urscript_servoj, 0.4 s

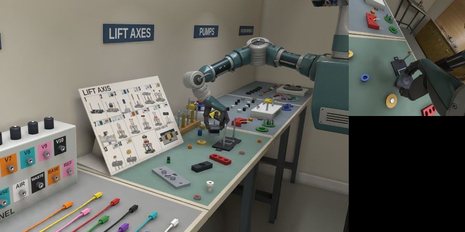R joints 100 15 -117 79 -62 103 19, 494 -70 76, 0 0 -100, -79 -62 0, 38, tips 15 20 124, 24 72 126, 6 73 125, -10 43 56, -22 42 51. Torso joints 694. Base. Camera -11 1234 504, 45 -85 -27, -87 -48 5
servoj([1.7519, 0.2691, -2.0430, 1.3777, -1.0852, 1.8059, 0.3349])
rq_move(155)
set_thumb([0.015, 0.020, 0.124])
set_index([0.024, 0.072, 0.126])
set_middle([0.006, 0.073, 0.125])
set_ring([-0.010, 0.043, 0.056])
set_little([-0.022, 0.042, 0.051])
set_torso([0.694])
set_base([0.000, 0.000, 0.0000])

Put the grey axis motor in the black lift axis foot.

servoj([1.7548, 0.4814, -2.0342, 1.5528, -0.9056, 1.6457, 0.7939])
rq_move(195)
set_thumb([0.015, 0.031, 0.122])
set_index([0.023, 0.065, 0.124])
set_middle([0.007, 0.068, 0.123])
set_ring([-0.011, 0.043, 0.056])
set_torso([0.695])
